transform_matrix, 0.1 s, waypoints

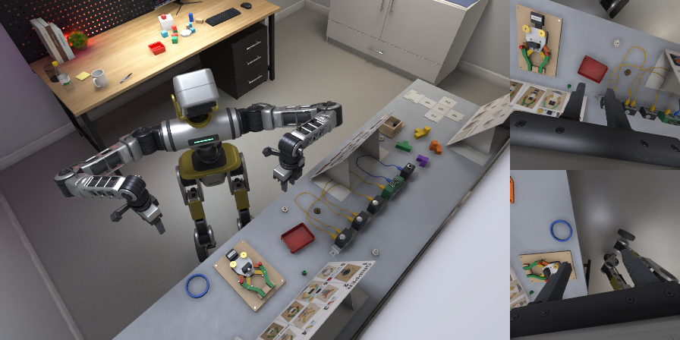R 383 -227 318, 1 0 -100, -79 -61 -1, 80. L 369 260 347, 0 0 -100, -54 84 0, 31. Base. Camera 1029 25 1303, -62 11 -78, 24 97 -5
right matrix: 0.611 -0.792 0.008 0.383 -0.792 -0.611 0.004 -0.227 0.001 -0.009 -1.000 0.318; gripper: 0.080
left matrix: -0.842 -0.539 -0.004 0.369 -0.539 0.842 -0.001 0.260 0.004 0.001 -1.000 0.347; gripper: 0.031
base: 0.000 0.000 0.000

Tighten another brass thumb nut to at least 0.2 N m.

right matrix: 0.595 -0.803 -0.001 0.375 -0.803 -0.595 0.002 -0.246 -0.002 -0.001 -1.000 0.335
left matrix: -0.841 -0.542 -0.004 0.370 -0.542 0.841 -0.001 0.260 0.004 0.001 -1.000 0.346
base: 0.000 0.000 0.001
